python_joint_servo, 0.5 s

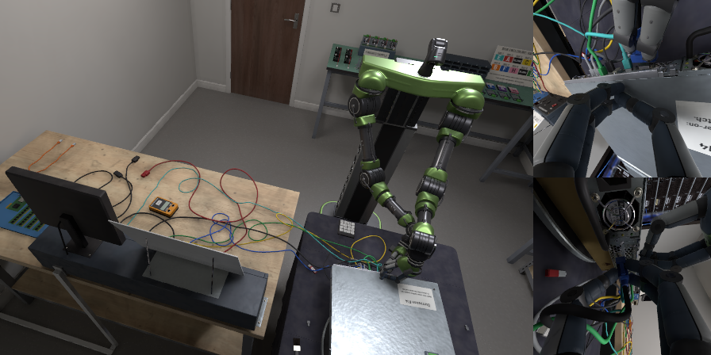R joints -37 31 61 -44 -75 73, 726 14 911, 86 -51 -5, 4 -3 100, 7, tips 0 -11 144, 12 13 147, -12 13 146. L joints -15 57 43 -10 -85 -91, 783 -13 953, 7 -54 -84, 37 80 -48, 0, tips 0 -2 140, 12 -5 145, -12 -3 146. Torso joints 580. Base. Camera 1521 -439 2107, -70 -11 -70, -24 97 8
right.servo_j([-0.650, 0.545, 1.062, -0.775, -1.310, 1.280])
right.gripper.move(0.007)
right.move_thumb(0.000, -0.011, 0.144)
right.move_index(0.012, 0.013, 0.147)
right.move_middle(-0.012, 0.013, 0.146)
left.servo_j([-0.254, 1.001, 0.753, -0.171, -1.491, -1.589])
left.gripper.move(0.000)
left.move_thumb(0.000, -0.002, 0.140)
left.move_index(0.012, -0.005, 0.145)
left.move_middle(-0.012, -0.003, 0.146)
torso.move(0.580)
base.move(0.000, 0.000, 0.000)

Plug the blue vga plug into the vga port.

right.servo_j([-0.640, 0.522, 1.090, -0.763, -1.283, 1.242])
right.gripper.move(0.000)
right.move_thumb(0.000, 0.017, 0.127)
right.move_index(0.012, -0.012, 0.135)
right.move_middle(-0.012, -0.010, 0.135)
left.servo_j([-0.255, 0.998, 0.753, -0.173, -1.489, -1.589])
left.move_thumb(0.000, 0.004, 0.142)
left.move_index(0.012, -0.007, 0.146)
left.move_middle(-0.012, -0.005, 0.147)
